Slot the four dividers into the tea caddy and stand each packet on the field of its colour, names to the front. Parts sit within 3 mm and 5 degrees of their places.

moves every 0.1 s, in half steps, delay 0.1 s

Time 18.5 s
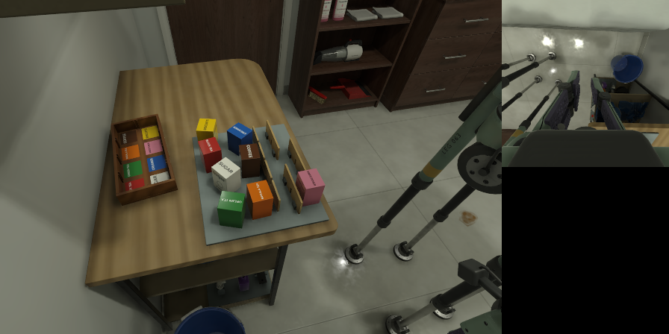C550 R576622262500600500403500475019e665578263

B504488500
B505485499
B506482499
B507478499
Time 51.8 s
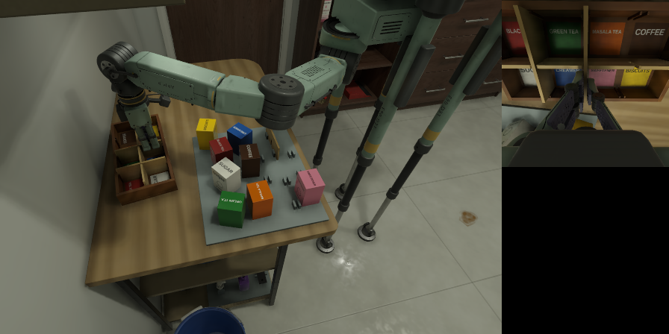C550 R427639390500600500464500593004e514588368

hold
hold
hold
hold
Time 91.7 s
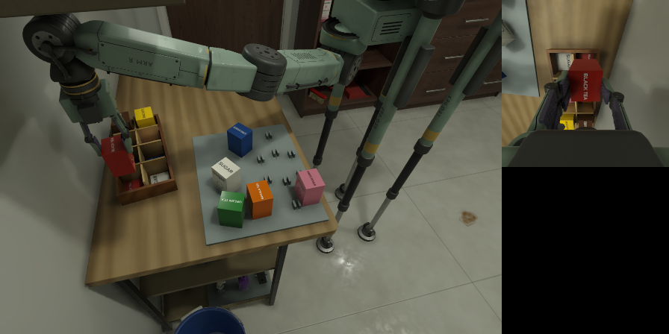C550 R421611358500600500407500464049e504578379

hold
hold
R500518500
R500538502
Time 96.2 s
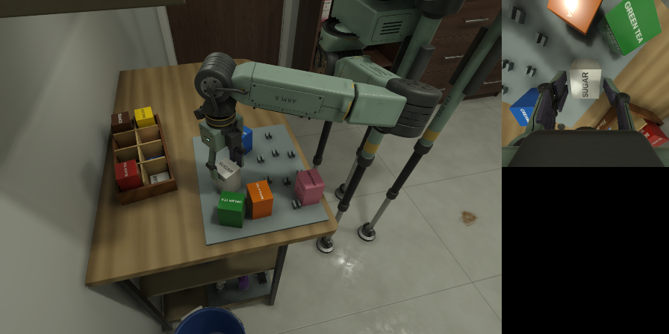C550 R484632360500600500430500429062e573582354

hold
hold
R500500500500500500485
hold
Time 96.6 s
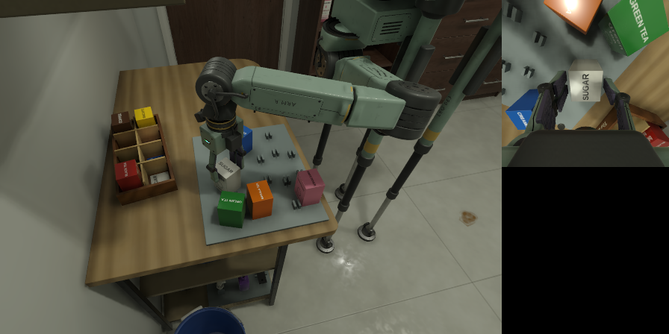C550 R484633360500600500430500429061e573582354

hold
hold
hold
hold
R498486500500492500500
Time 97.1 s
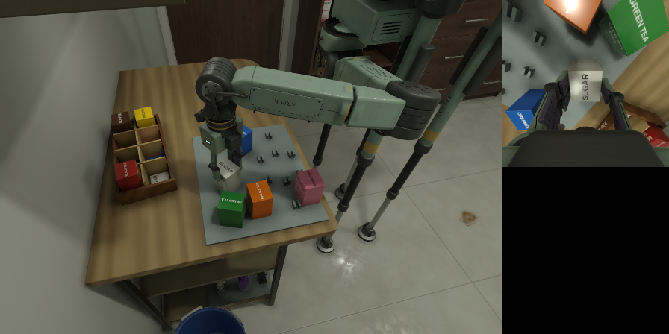C550 R484633360500600500430500429049e573582354

R494470500500480500500
R482466501500460500500
R468470503500440500500
R460474504500430500500
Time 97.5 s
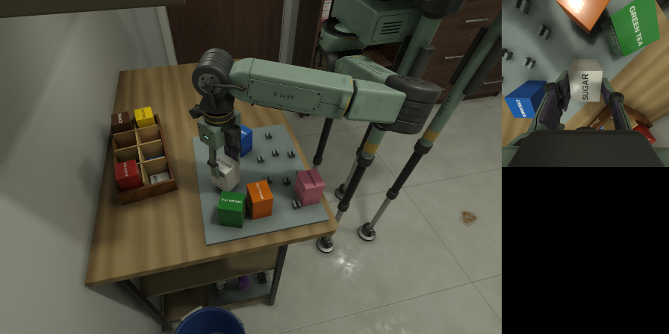C550 R482628360500600500442500419049e571578355

R458476504500428500500
R456478504500426500500
R456478504498426500500
R456480504498428502500e456496504
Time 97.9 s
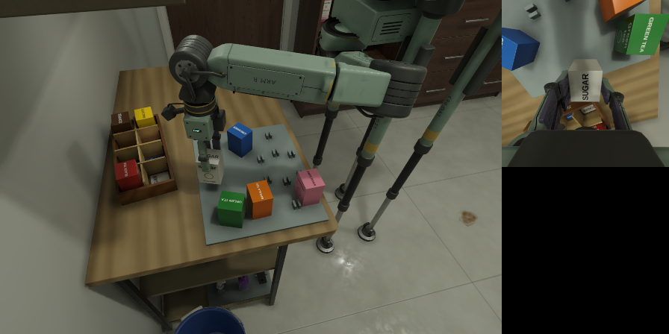C550 R471622361501600500500500400049e560569358

R456482506500428502500e456504502
R456482504500428500500e455486512
R456482504500428500500e455482516
R454480506500426502500e454502508
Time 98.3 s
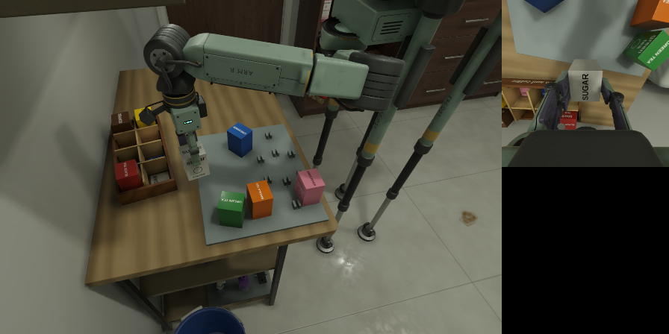C550 R463618362501600500546500411049e552569359

R456482504500428502500e456504508
R456482504500426500500e455490516
R456482504498426500500
R454482504498428500500
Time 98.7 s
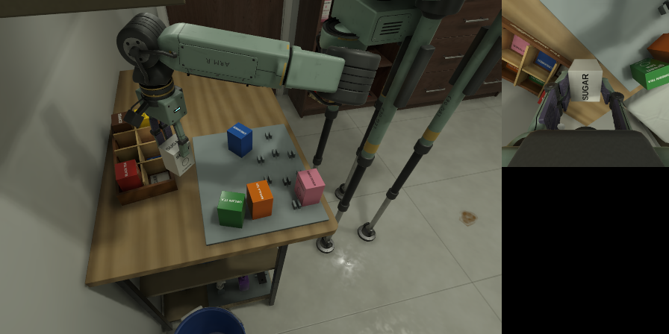C550 R452613363500600501590500456049e539566363

R456484504500430500500e453498518
R456484504500428500500e453508516
R456488504500432502500e455504518
R464494504498444502500
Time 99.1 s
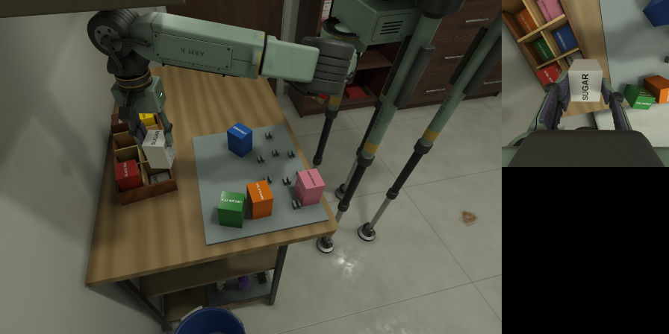C550 R442610364500600501600499510049e529566367

R474498503498458500500
R486508501500478500500
R496514500500492502500
R502510498
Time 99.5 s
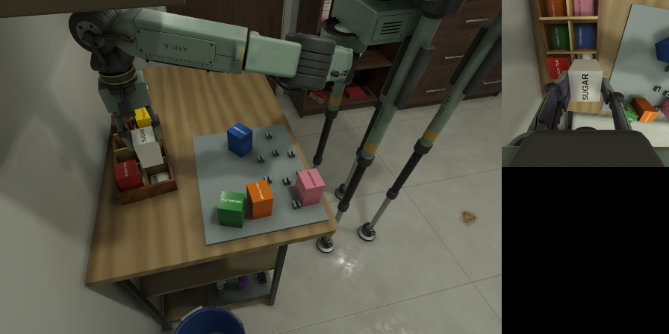C550 R437610365500600500594500535049e525566369

hold
R500500502
hold
hold
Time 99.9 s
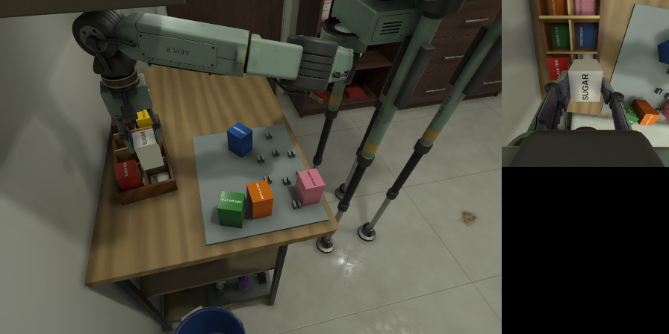C550 R437611364500600500593500536049e526567369

hold
R500518500
R500538500
R500552500
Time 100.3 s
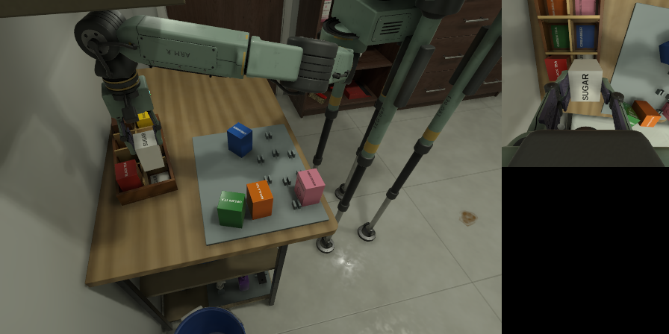C550 R437615364500600500594500535049e526568368

R500554500
R500556500
R500554500
R500546500
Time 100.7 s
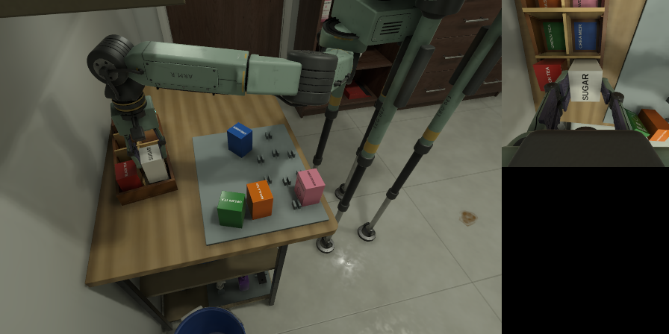C550 R437628364500600500593500535049e527573365

R500536500
R500520500
hold
hold
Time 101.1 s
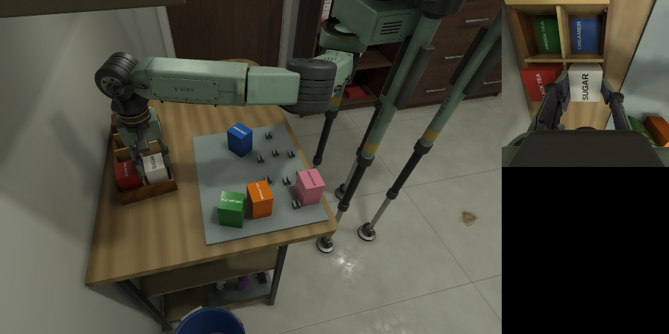C550 R437633364500600500594500535049e527575364

R500500500500500500505
hold
hold
hold
R500496500
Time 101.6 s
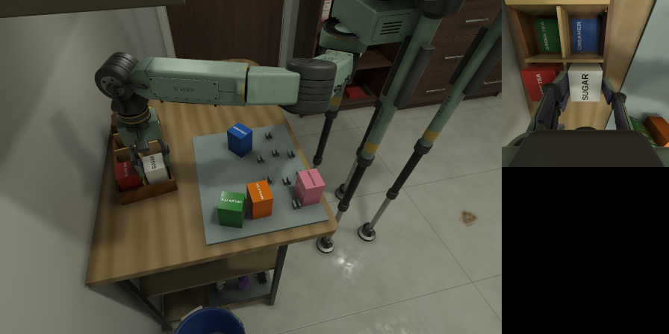C550 R437633364500600500594500535054e527575364

R500478500
R504460498500498500500
R525454485500484500500
R551456470500468500509
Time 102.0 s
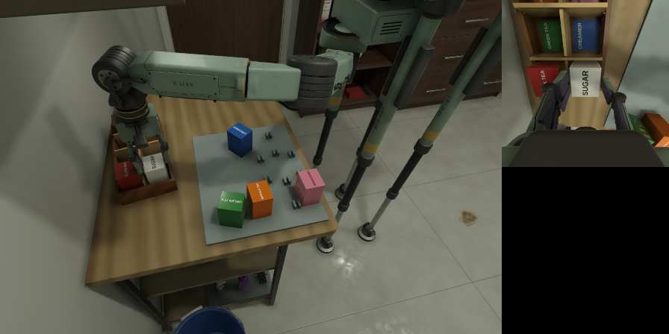C550 R437628364500600500593500536054e528573365

R572472459500456500500e567494475
R584486450502450498500e579508470
R589498446502450498500e583502476
R593500446500448500500
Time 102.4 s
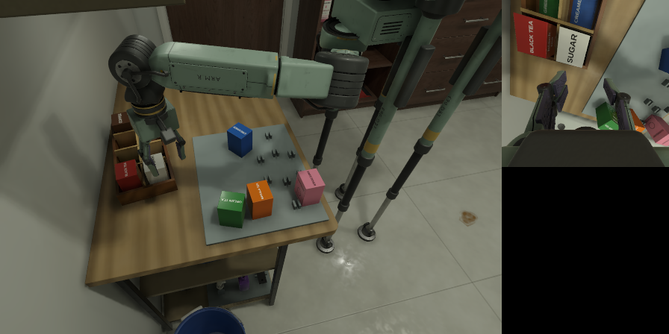C550 R454622354500600500575500566063e547570359

R588500450500448500500
R590500448502448498500
R588502448502448498500
R582504452500452498500e570508497
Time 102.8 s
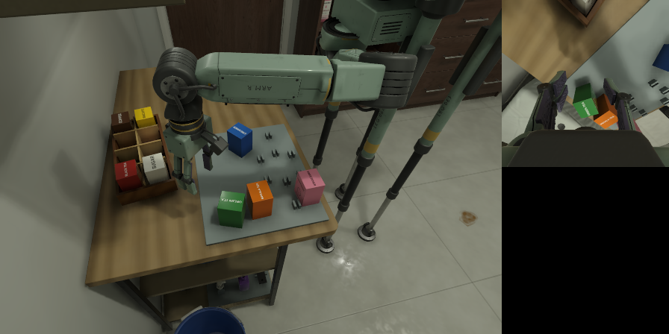C550 R474622343499600500543500590063e566568358

R568508461500460498500e558526493
R549514470500470500500e542522494
R529516483500482498500
R510518494
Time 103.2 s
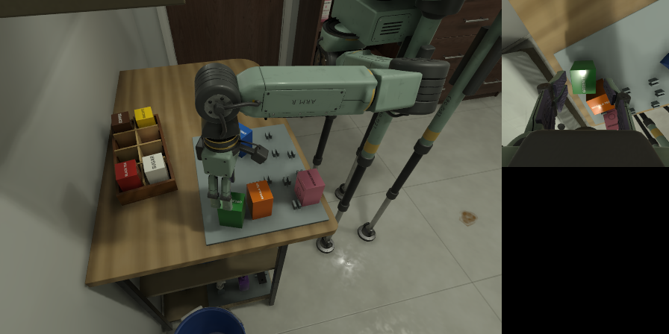C550 R487623336499600500518500598063e575571357

hold
hold
hold
hold
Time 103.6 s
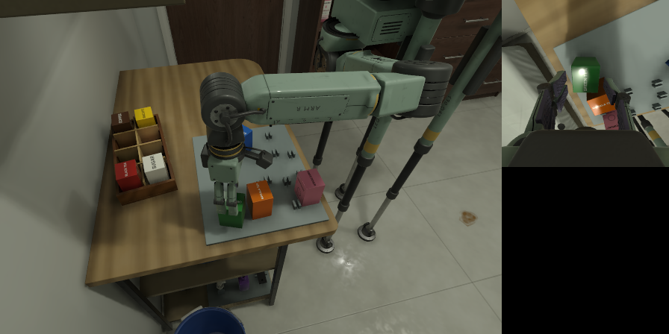C550 R488626335500600500515500599063e576572357

hold
R500514500
R502528500
R502534500
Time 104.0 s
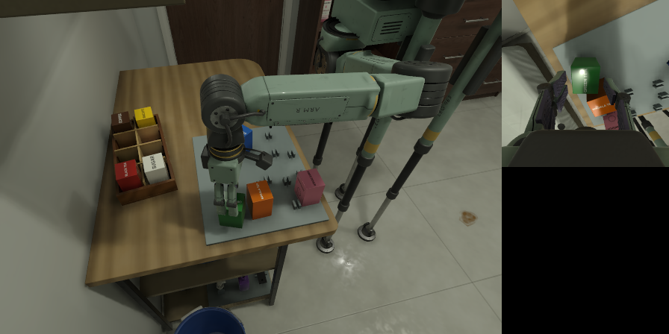C550 R489628335501600500515500599063e576572357

R500528500
R500518500
hold
hold
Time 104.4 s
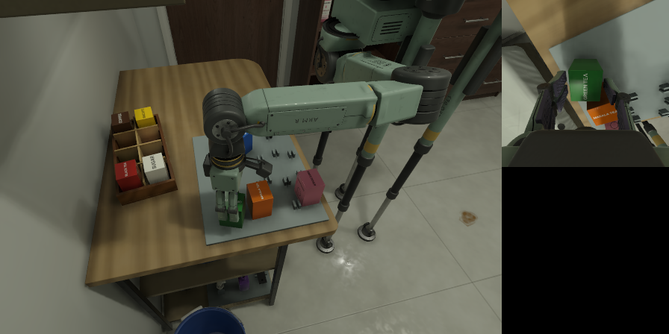C550 R489633335500600500515500599063e576575356

R500498500500500502485
hold
R500500500
hold
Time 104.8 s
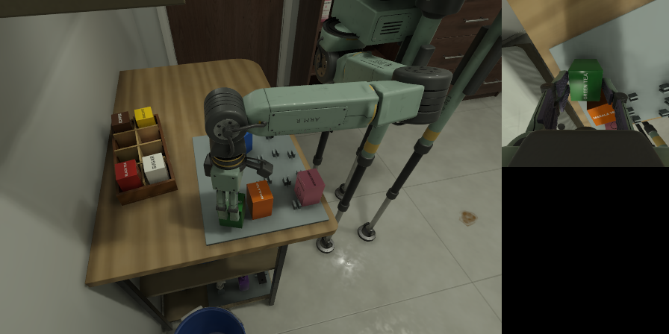C550 R489633335500600500515500599053e577575356

hold
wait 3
R500480500500504500500
R496458502500508500500
R486436507500516500500
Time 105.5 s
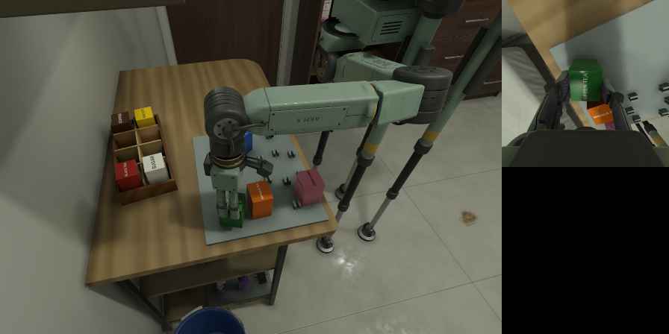C550 R489629335499600500517500598049e576573357

R471426517500526498500
R453430526500530498500
R434442535500530500500
R422458542500532500500
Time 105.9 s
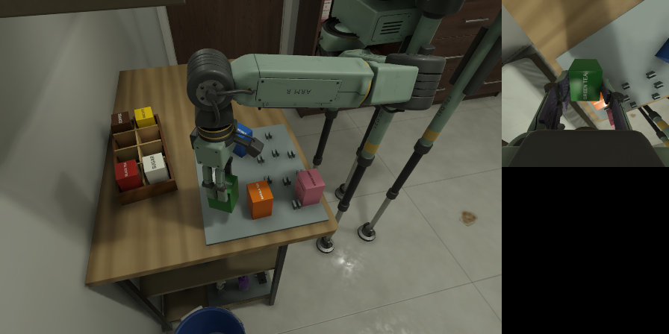C550 R481615339500600500536500593049e566567358

R416472546500532500500
R414482548500532500500
R414490546500530500500
R412494546500530502500
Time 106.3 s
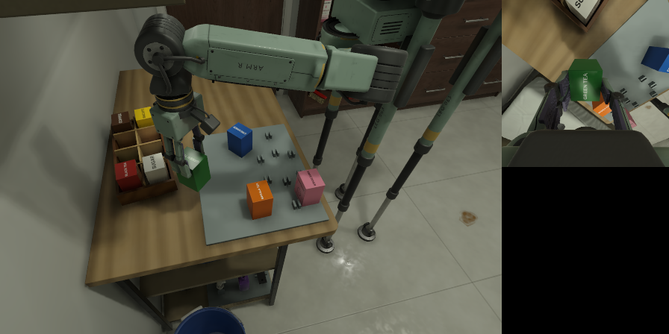C550 R464609348500600501555499584049e552566360

R412498548500532502500
R414498548498532502500
R414498548498532502500
R412498548500530500500
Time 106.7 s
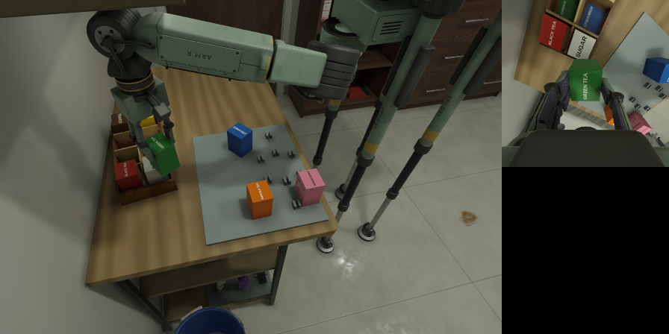C550 R443608360500600500575500566049e528568367

R412500548500530500500
R416500546500530502500
R418500544500530502500
R432506535498524502500
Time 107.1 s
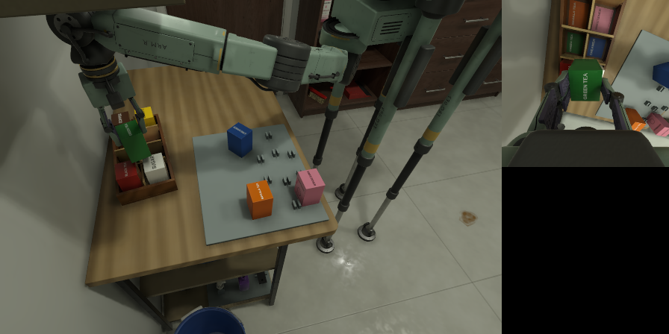C550 R424608370501600501588499547049e508571380

R449512528498520502500
R475514511
R492516502
hold
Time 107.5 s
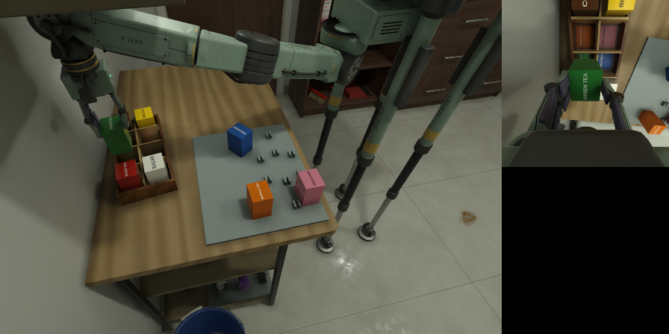C550 R415610375501600500593499536049e501573386

hold
hold
R500500500
hold
hold
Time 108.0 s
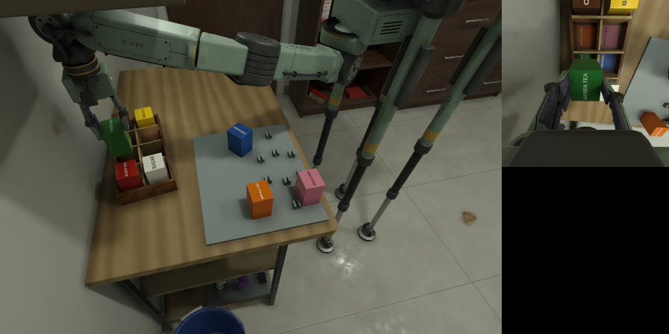C550 R415611375500600500593500536049e501573385

R500518500
R500538500
R500552500
R500556500
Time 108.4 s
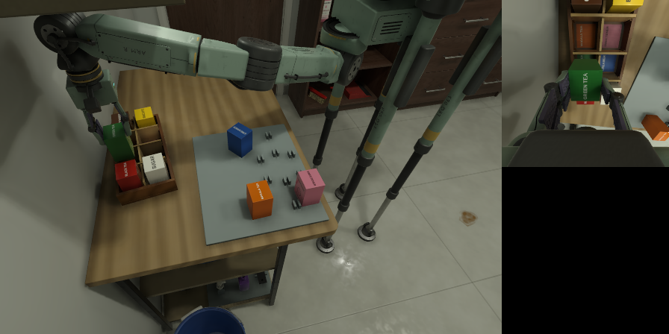C550 R415618375500600500593500536049e503576382

R500558500
R500556500502500500500
R500548500
R500538500
